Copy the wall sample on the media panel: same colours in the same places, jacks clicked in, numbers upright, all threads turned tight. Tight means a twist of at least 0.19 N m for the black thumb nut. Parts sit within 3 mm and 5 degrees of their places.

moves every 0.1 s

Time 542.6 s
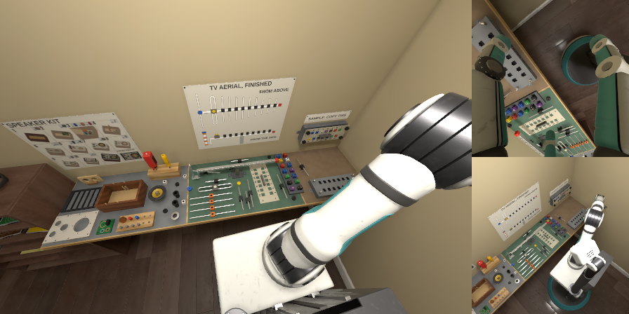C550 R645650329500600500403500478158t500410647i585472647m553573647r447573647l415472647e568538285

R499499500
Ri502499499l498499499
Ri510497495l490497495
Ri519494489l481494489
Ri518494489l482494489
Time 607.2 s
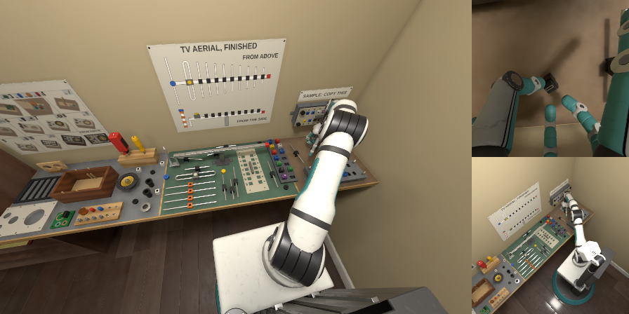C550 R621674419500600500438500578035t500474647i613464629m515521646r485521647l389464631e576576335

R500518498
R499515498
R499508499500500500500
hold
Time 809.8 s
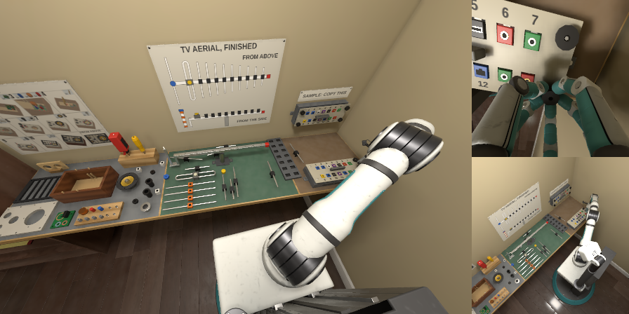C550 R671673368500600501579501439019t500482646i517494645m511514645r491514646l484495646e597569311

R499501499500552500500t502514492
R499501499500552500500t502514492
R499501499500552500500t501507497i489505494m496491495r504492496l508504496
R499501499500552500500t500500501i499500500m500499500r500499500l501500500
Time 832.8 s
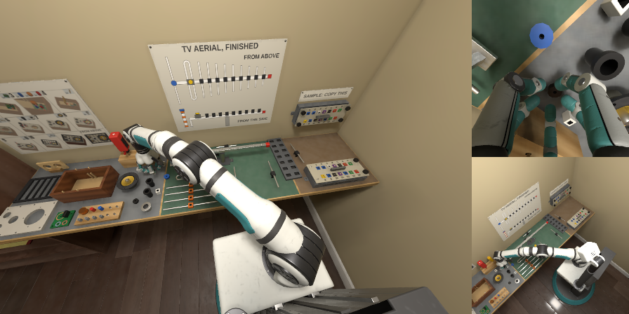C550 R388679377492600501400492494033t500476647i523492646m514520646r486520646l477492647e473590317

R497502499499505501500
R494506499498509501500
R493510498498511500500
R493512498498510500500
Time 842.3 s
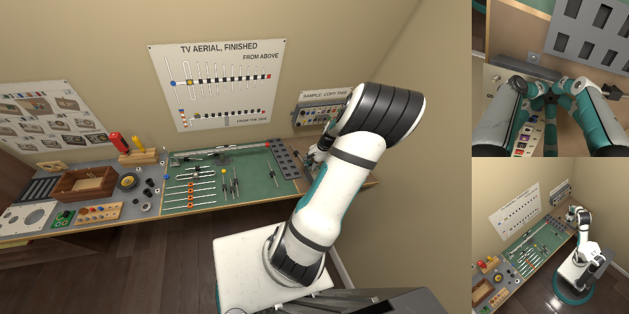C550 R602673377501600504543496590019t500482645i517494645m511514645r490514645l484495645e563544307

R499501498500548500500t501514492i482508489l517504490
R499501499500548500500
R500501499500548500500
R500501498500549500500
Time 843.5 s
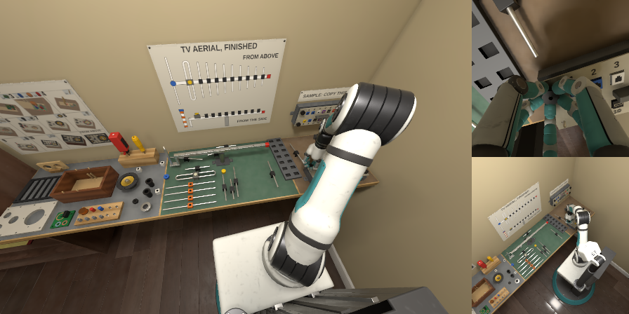C550 R602673377503600496534495406019t500482645i517494645m511514645r490514645l484494646e562546310

R500501499500554500500t500504498i494502497m497494497r502495498l505502497
R500501499500551501500t500499500i500500501m501500500r500501500l500499500
R500500499502520501500i501500500
R500500498504480501500m500501500r499500500l500500499
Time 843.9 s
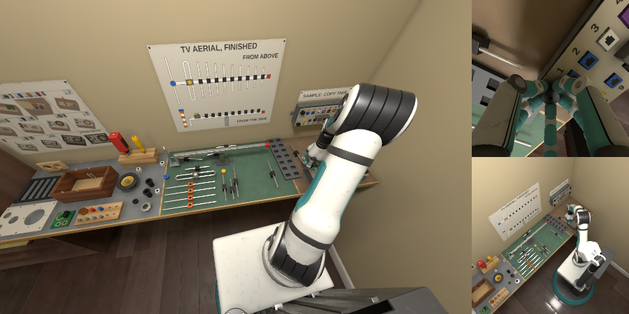C550 R602673377500600497484497401023t500480646i518494646m512516646r489515646l483493646e563546310

R501499498504457501500t500499500i501500500m500501500r499500500l499500500
R501499499502449501500t500498500i502499500m502502500r498502500l497500500
R500499499500447500500t500493500i506497500m505505500r496506500l492499500
R500499499500447500500t500490500i511496499m506508500r493510500l487498499
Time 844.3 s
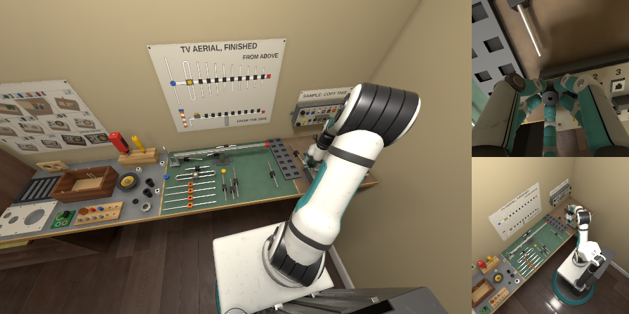C550 R602673377500600499560500420031t500476646i522493646m514519646r486518646l478492646e563545309

R500499499500448500500t500488500i512496500m507510500r492511500l487497500
R500499499500448500500t500488501i512496501m507511501r492511501l487496501
R499499499500447500500t500490501i510497501m506509501r494509501l490497501
R500499499500447500500
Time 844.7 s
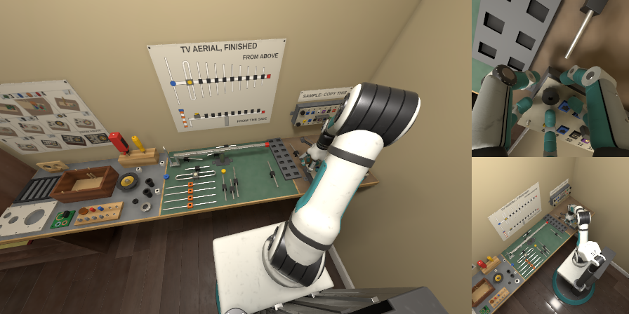C550 R602673377500600500599500487059t500462647i535488646m522530647r478530646l464488646e563545309

R500499499500448500500t500497500
R500499499500448500500
R500499499500448500500
R500499499500448500500
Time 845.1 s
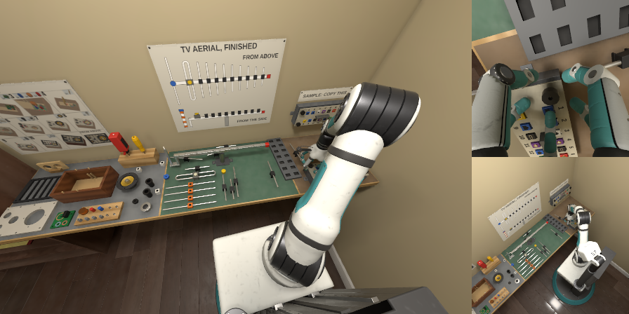C550 R602673377501600500580500560063t500460647i538488647m523532647r477532646l462488646e563545309

R500499499500447500500
R500499499500447500500
R500499499500448500500
R501499498500449500500
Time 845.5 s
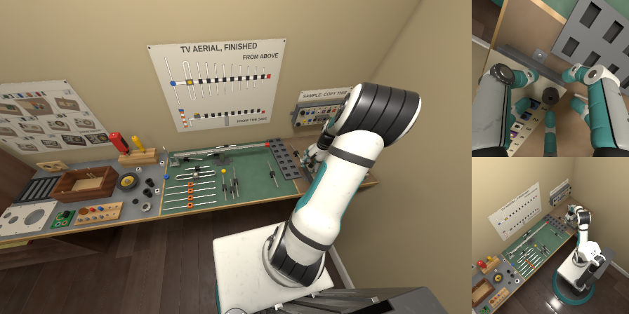C550 R602673377500600500513500599063t500460647i538488647m523532647r477532646l462488646e563545309

R502499497500449500500
R504500497500450500500
R505500498500450500500
R505499500500450500500
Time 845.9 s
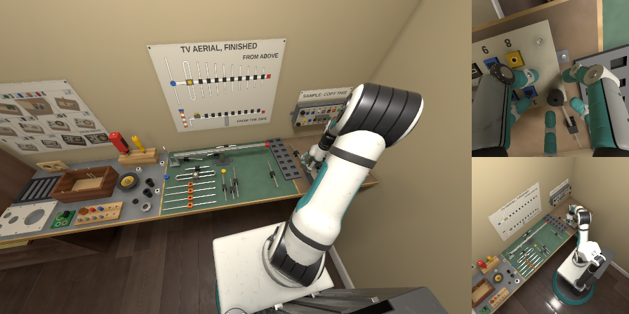C550 R604673376500600500442500581063t500460647i538488647m523532647r477532646l462488646e563545309

R504499503500449500500
R504499505500448500500
R503499506500447500500
R502499505500454500500
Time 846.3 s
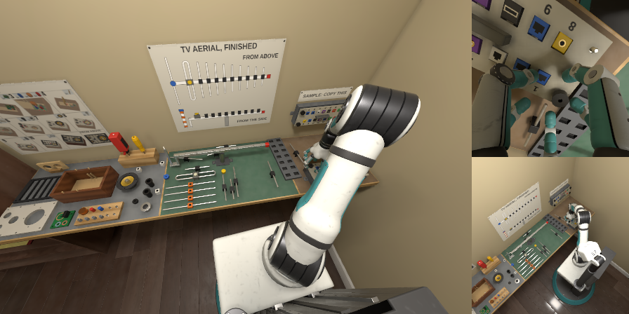C550 R605673379499600500402499518063t500460647i538488647m523532647r477532646l462488646e565546310

R501499503500474500500
hold
hold
R501499506501500499500
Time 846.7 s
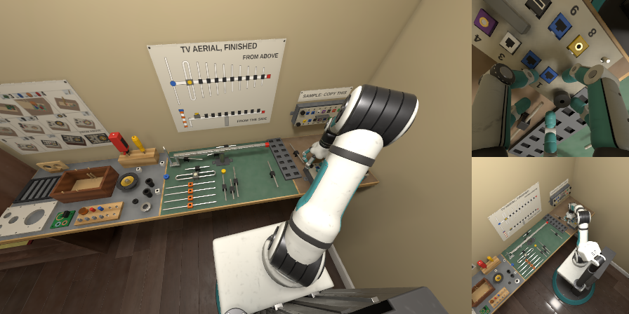C550 R606673380500600500400500504063t500460647i538488647m523532647r477532646l462488646e565547311

R503499513
R505499514
R508499511500500500500m498498499
R512499509m496495498
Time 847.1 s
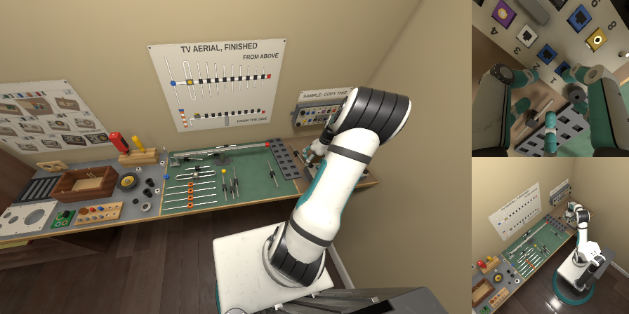C550 R608673385500600500400500503068t500460647i538488647m526539648r477532646l462488646e566549314

R516499505m496492498
R517499500m497490498
R514499494m498490498
R509500488
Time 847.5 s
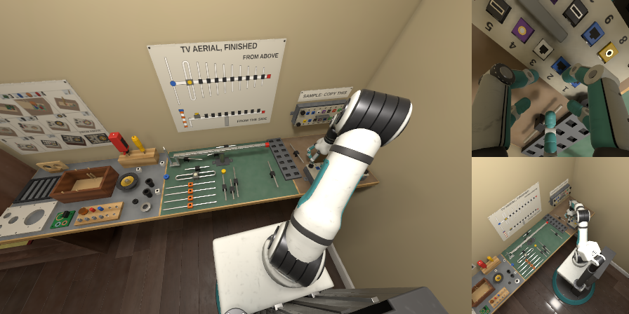C550 R614672386500600500400500504062t500460647i538488647m517533645r477532646l462488646e569551315

R503500485m504495500
R496501484m506498501
R491501484m509500502
R487501487m510504503
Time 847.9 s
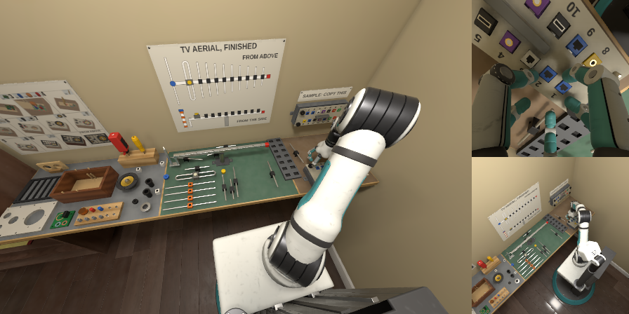C550 R613672381500600501400500503056t500460647i538488647m518523643r477532646l462488646e568549312

R485501493m510508504
R486500499m508510504
R487500504m507509502
R491499509m503508501
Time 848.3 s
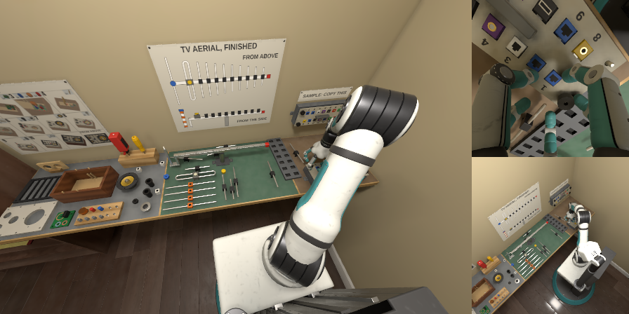C550 R608673380500600500400500503065t500460647i538488647m530530647r477532646l462488646e566547311

R496500511m500505500
R502500511m497503500
R506499510m495500500
R512499509m492498499
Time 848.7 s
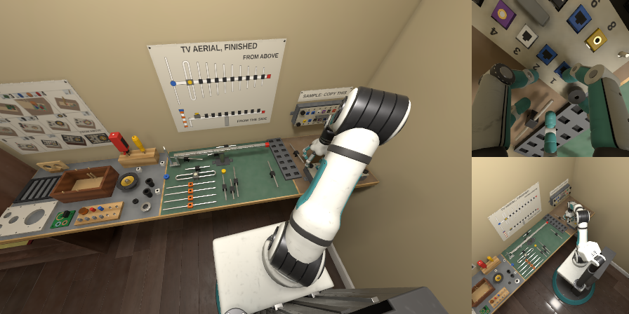C550 R608673385500600500400500503072t500460647i538488646m533541648r477532646l462488646e566550314

R516500506m489494499
R517500500m489490498
R515500494m491486497
R510500488m494488497
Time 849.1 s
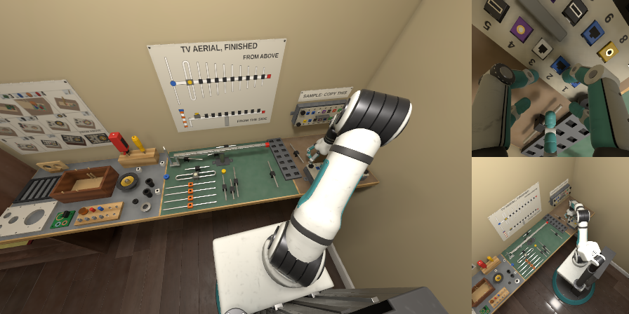C550 R614673385500600500400500504063t500460647i538488646m516536645r477532646l462488646e569551315

R504500485m499490499
R497500483m503494500
R491500484m507497502
R487501488m510502503
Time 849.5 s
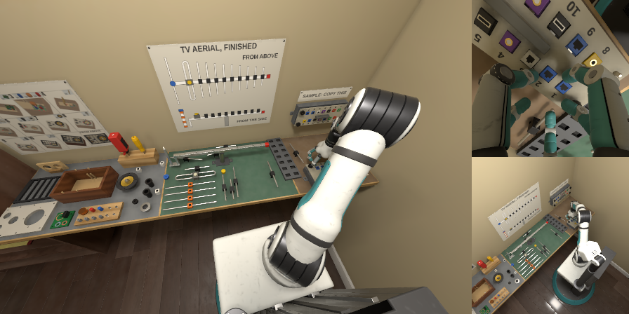C550 R612672380500600501400500503053t500460647i538488646m513522642r477532646l462488646e568549312

R486501492m513506505
R485501498m514512506
R486502503m513517506
R489502508m512519505
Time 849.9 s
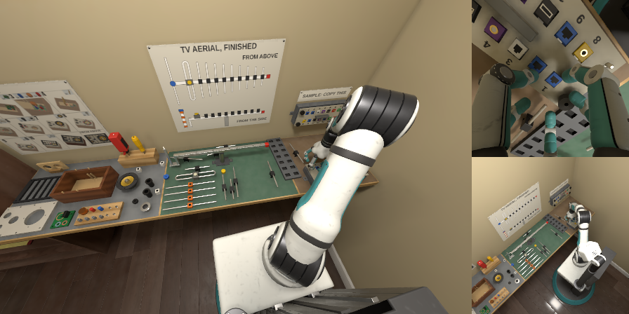C550 R608673381500600500400500503063t500460647i538488646m531524646r477532646l462488646e566548312

R494501512m505518504
R500500512m500512501
R506499511m497505500
R511499509i494500499m495502500
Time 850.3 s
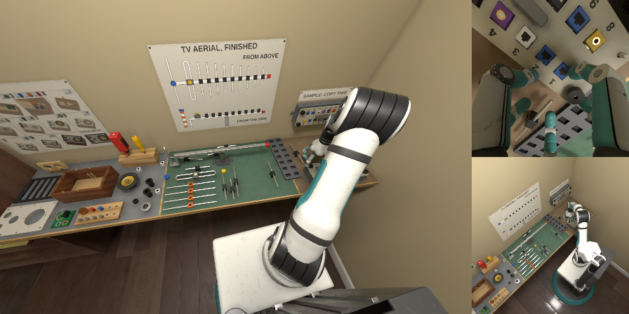C550 R608673385500600499400500504072t500460647i548490648m534541648r477532646l462488646e567550315

R516500507i489499498m491498499
R517500503i486499498m490494499
R516500499i484499497m488487498
R513500493i482499497m488481497
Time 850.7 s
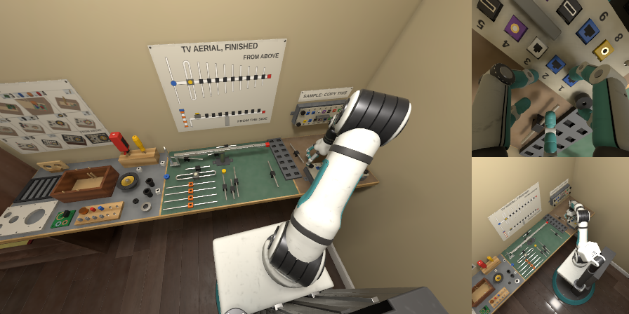C550 R613673385500600499400500505076t500460647i546491647m523555648r477532646l462488646e569551315

R508500488i482499497m490475497
R502499485i484498497m494470496
R496499484i487497497m501472497
R492499487m506471497
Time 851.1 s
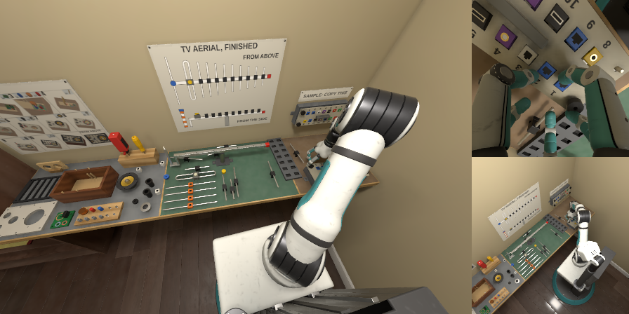C550 R612673380500600501400500505066t500460647i531486645m505543644r477532646l462488646e568549312

R491499490i495500498m512473497
R491500494i504501501m517477498
R490500497i509501502m520480498
R492499496i509501502m523485500
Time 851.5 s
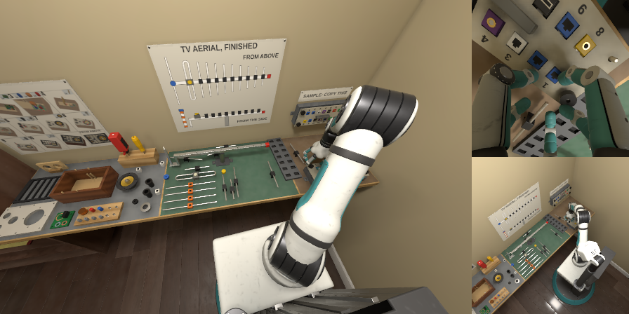C550 R607673381500600501400500505055t500460647i533487645m505527641r477532646l462488646e566547311

R495499492m524490501
R498499491i503500501m526493503
Rm528494503
Rm524493501
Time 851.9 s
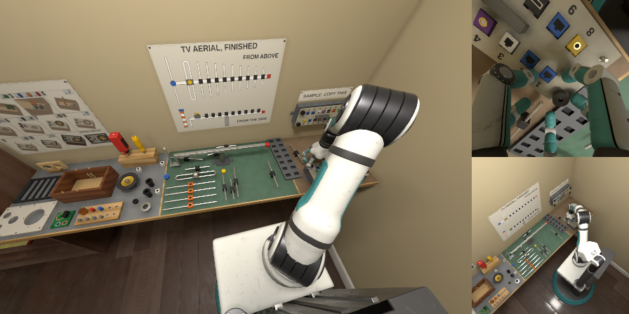C550 R606673379500600500400500504062t500460647i537487647m531522644r477532646l462488646e565547311

Rm507501501
Rm494509502
Rm489510502
R499499499m490507501
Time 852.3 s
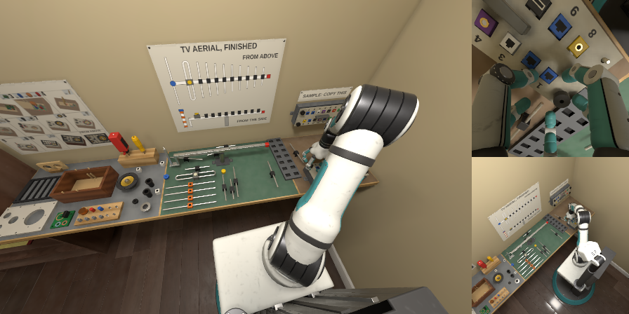C550 R606673379500600500400500503064t500460647i538487647m527530646r477532646l462488646e565547311

R499499500m495504501
hold
Rm499501500
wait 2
R498499506
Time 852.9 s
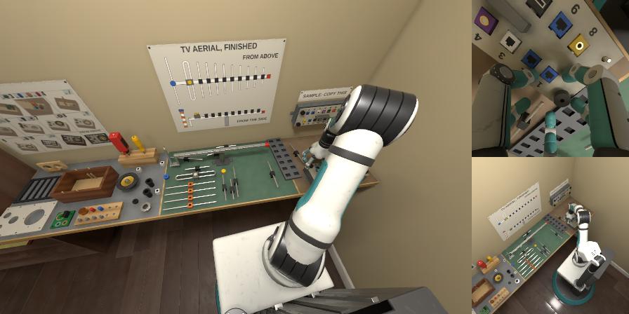C550 R606673380500600500400500503064t500460647i538487647m524532647r477532646l462488646e565547311

R497500514
R501500517
R508500515
R516499511
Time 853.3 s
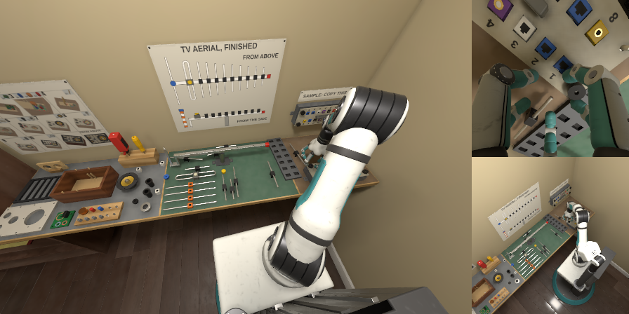C550 R606673386500600500400500503064t500460647i539490647m524532646r477532646l462488646e566550315

R521499507
R523499501
R523498494i493485500
R519498486i492478501
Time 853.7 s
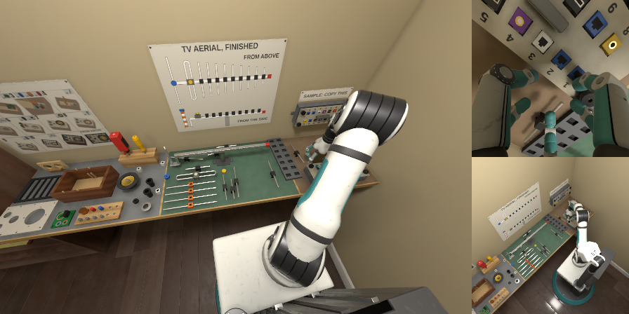C550 R615673387500600500400500505064t500460647i540496646m521534646r477532646l462488646e570552316

R508500479m503498500
R494500480i500497500m503499501
R485500484i502500501m502500501
R482499490i502502501
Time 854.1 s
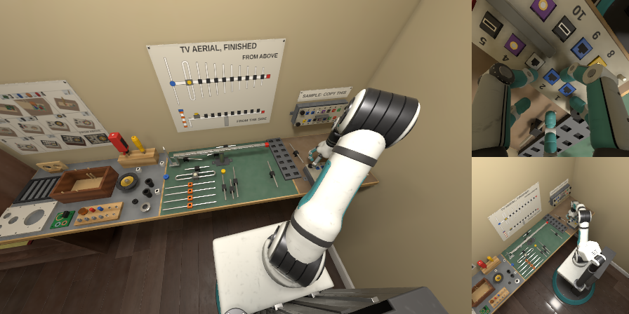C550 R613673380500600501400500503062t500459647i536485646m524528646r477532646l462488646e568549312

R482500494m501504501
R485499501i501502500m500506501
R486500505m500506501
R489500510t500507498m499506501
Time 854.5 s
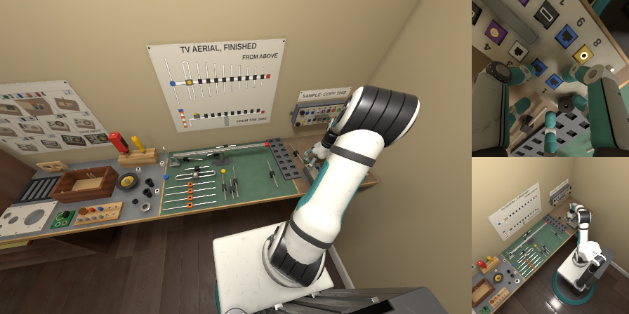C550 R608673380501600500400501503070t500451648i538487647m529530647r477532646l462488646e565548312

R493500513t500512498m497504500
R498500514t500515497m494502500
R505499513t500504499m492500499
R512499511t500499500i495501499m490498498
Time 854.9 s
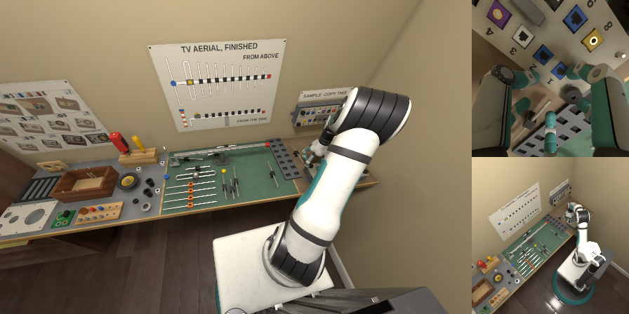C550 R607673384500600499400500503067t500463646i544488647m530537648r477532646l462488646e566550315

R516500508t500497501i490499499m490495498
R517500504i487499498m491491498
R516500499i484499498m492490498
R512500492i481498497m496489498
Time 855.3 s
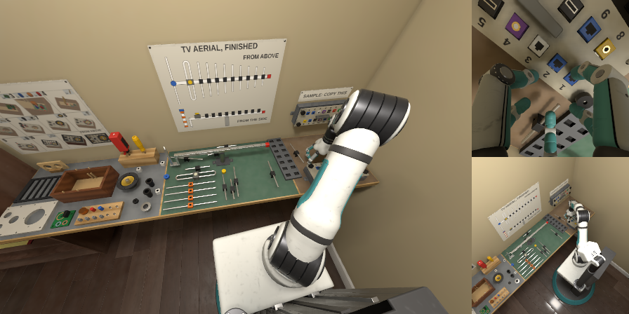C550 R613673386500600499400500504064t500460647i548491648m515539646r477532646l462488646e569552315

R505500487i481498497m502490499
R497500485i488497497m506494500
R491500485i502498500m510498501
R487500488i506499501m512503503
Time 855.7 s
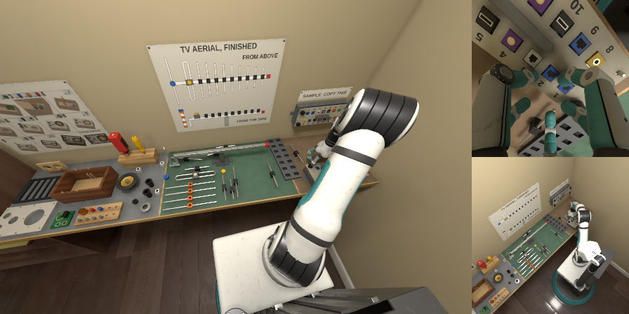C550 R613673381500600501400500504054t500460647i531488645m511524642r477532646l462488646e568549312

R485501492i507500502m514507505
R485502498m516512506
R486502504m514517507
R489502509m513521507
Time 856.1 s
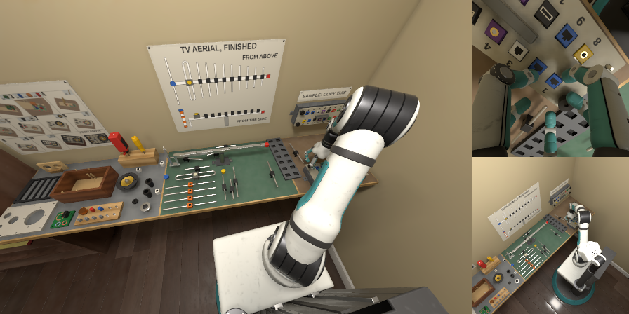C550 R608673380500600500400500503057t500460647i537488647m525517642r477532646l462488646e565548312

R494501512m507520506
R500500513m501512502
R506499511m492501500
R511500510i494500499m490496498
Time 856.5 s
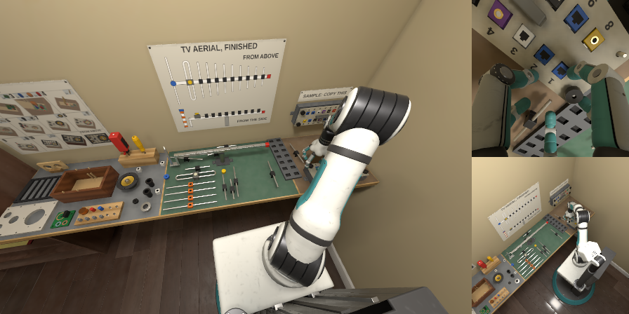C550 R608673385500600499400500503071t500460647i547490648m533539649r477532646l462488646e566550315

R516500507i489499498m490493498
R518500503i486498498m491489497
R517500499i484497498m492484497
R513500493i481497497m493481496
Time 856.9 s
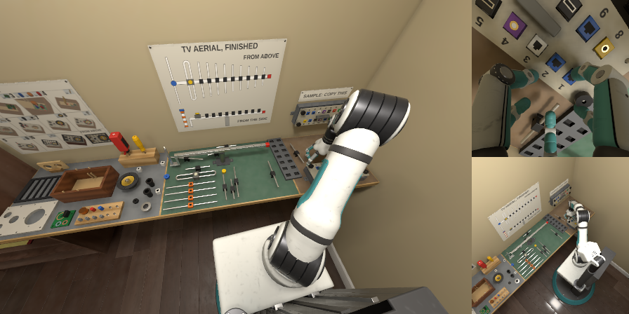C550 R613673386500600499400500505069t500460647i548492648m520545647r477532646l462488646e569551315

R507500488i481496497m497481497
R500500485i482496496m503481497
R494500484i486495496m509487499
R488501487i502499501m510496501
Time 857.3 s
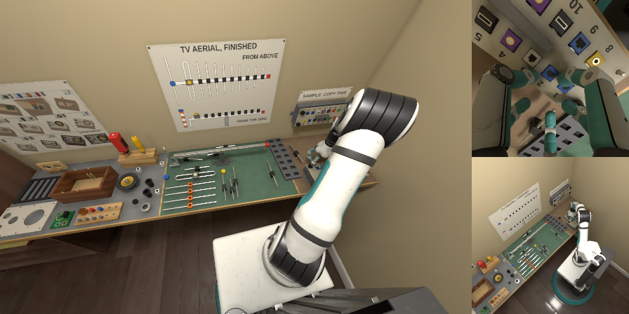C550 R613673381500600500400500504054t500460647i529487644m514522642r477532646l462488646e568549312

R486501493i508500502m512501503
R486501499i509502503m513508505
R486501502i501502501m504508506r501499500l501500500
R487500501i495503501m495508505r503496500l504501500
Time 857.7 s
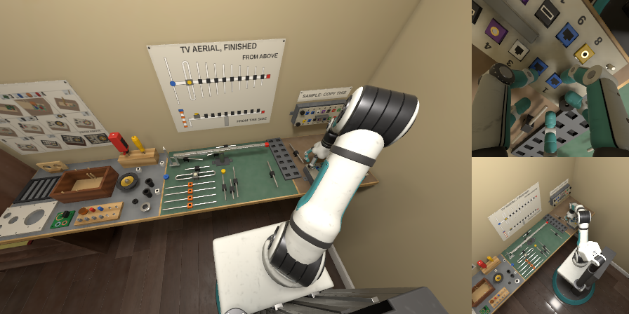C550 R608673380500600500400500503056t500460647i536488646m525513641r477532646l462488646e565548312

R488500496i491503500m491509506r505493500l508502500
R488500495i489504500m489509506r506491500l510503500
R489501496i489504500m489508506r507491500l511504500
R490503497i489504500r507490500l511504500
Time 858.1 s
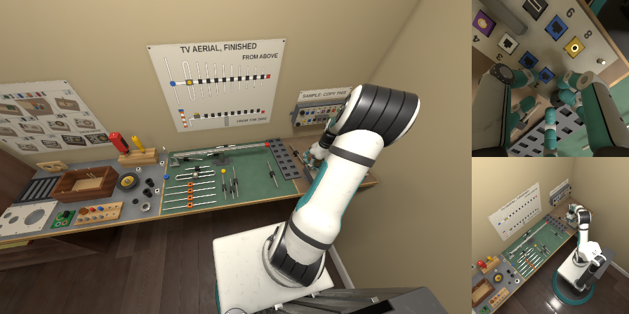C550 R605672379500600500400500503043t500460647i525491647m519504641r483524647l471491647e564546310

R491504497i494502500m492511506r507490500l511504500
R491504498i493504499m492511506r503496500l510503500
R492505499i494505498r501500499l505502500
Rt500502500i495505498m495514506r504497498l502500499
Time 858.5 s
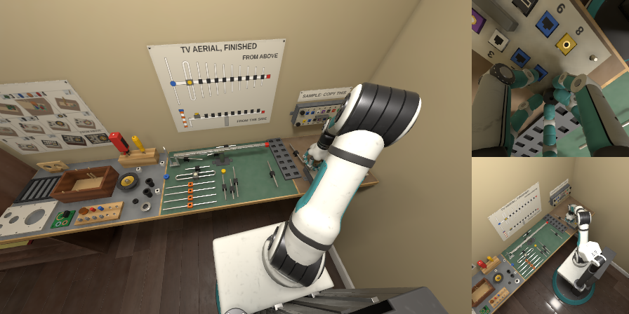C550 R603672377501600500400501503035t500460647i521489649m515499640r485517648l481494647e563545310

Rt500507498i489508494m492510503r508491495l507502495
Rt500512496i482510489m488505499r513485491l515505491
Rt500515495i477512485m485500496r516481487l520507488
Rt500510496m485501496l519507488
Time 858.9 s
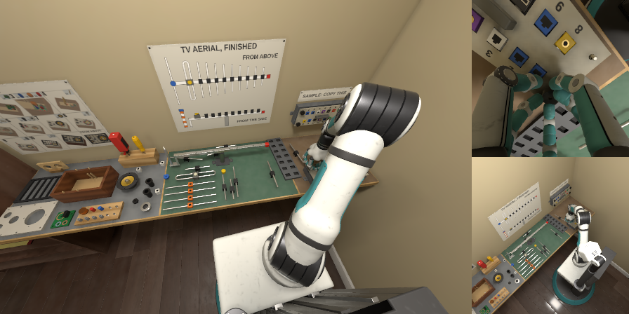C550 R602673377501600500400501503026t500471643i512488644m516498639r487514646l483493646e563545309

Ri486513490
Rm484502497
Rt500499500i486513491m485502497
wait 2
Ri485513491m486502497
hold
Ri485513490
hold
Ri484513490m487502497l517507489
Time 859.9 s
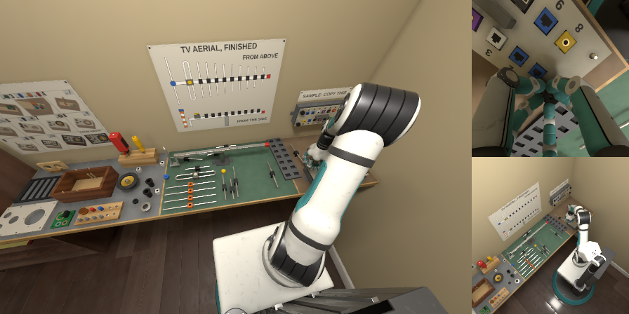C550 R602673377501600500400501503024t500475641i511487644m516498638r488514646l484493645e563545309

R498503499500504500500
R498503499500521500500
R498503499500540501500
R497503499500550501500t500501500m488503498
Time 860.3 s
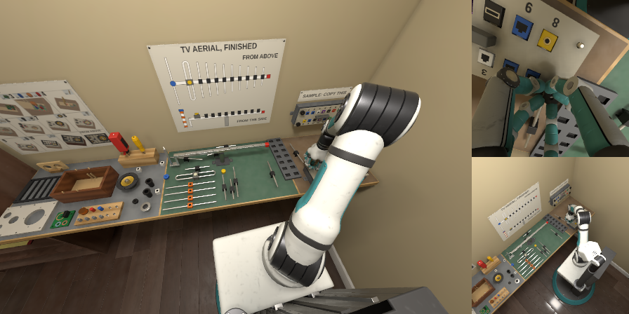C550 R602673377500600500409500542024t500475641i508486644m516495637r492517646l484496645e563545309

R497503499500552500500i486514490
R497503500500552500500t500498501i490514493m491508501r507484490l514502492
R497503500500552500500t500492503i499511499m497515506r500491496l505498498
R498502500500553500500t500489504i503511502m499518509r496494499l501496500
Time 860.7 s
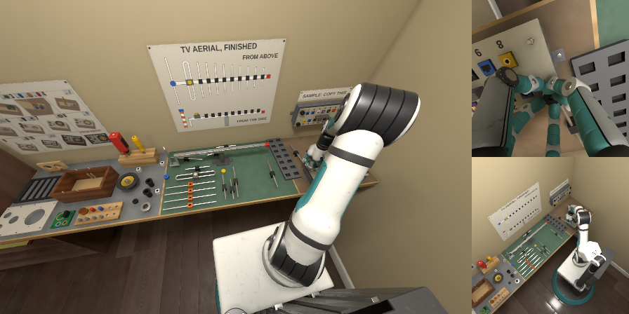C550 R602673377501600500455500589025t500472643i506485643m515495636r495518645l483499644e563545310

R498502500500553500500t500492503
R498503501500552500500t500501500i496512497m495510505r502488495l509500496
R499503501500552500500t500510497i487514491m491503500r508481490l517503491
R500503501500553500500t500511496i486514489m490501498r510480488l519504489
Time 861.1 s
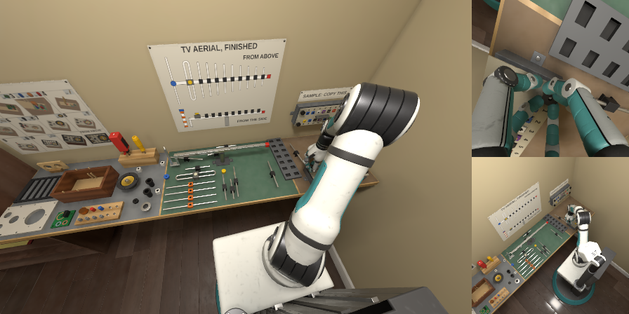C550 R602673377500600500539500592026t500471644i506486644m514497637r493518646l482496645e563545310

R501503501500553500500i487514490r509480488
R501502500500552500500m491504500
R500502500500549500500t500497501i497513497m496511505r501486494l511499495
R500502500501531500500t500490503i506511501m500517509r495493499l502496500
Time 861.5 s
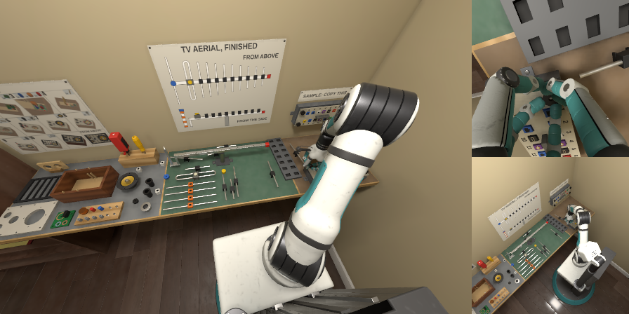C550 R602673377500600500590500544025t500472643i504485643m514496636r497519645l482499644e563545310

R501502500500512500500t500491503
Rt500496501i502511499m499514507r497490497l506497498
Rt500506498i493513495m494507503r503483492l514501493
Rt500512496i487514491m491503500r507478488l519504489
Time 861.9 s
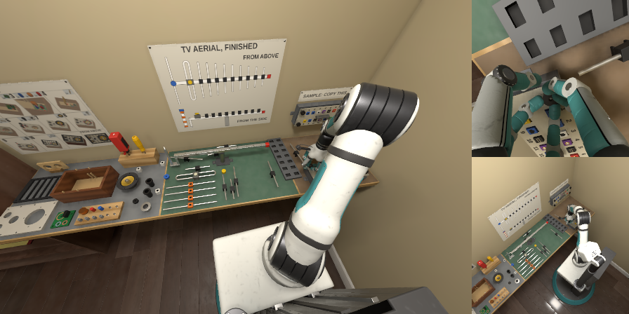C550 R602673377500600500591500540028t500469644i506486643m514497636r495519645l482496645e563545310

Rt500510496
Rt500505498
R501502499t500499500i493514494m494507503r504483492l514502493
Rt500492503i502511500m499514508r498491498l506500498
Rt500490503i504510501m501516508r496493499l503499499
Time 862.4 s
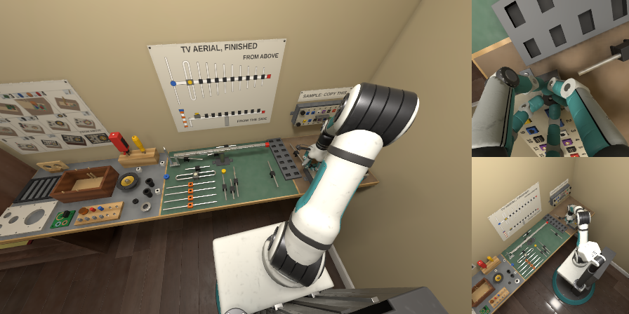C550 R602673377500600500592500540026t500471643i505486644m514497636r495519646l482496645e563545310

Rt500495502i501511499m499513507r499490497l506500498
Rt500505498i493513494m495507503r504483492l514502493
Rt500511496i486512490m493501499r509479488l519504489
Rt500509497i489511492m494503501r506481490l516503491
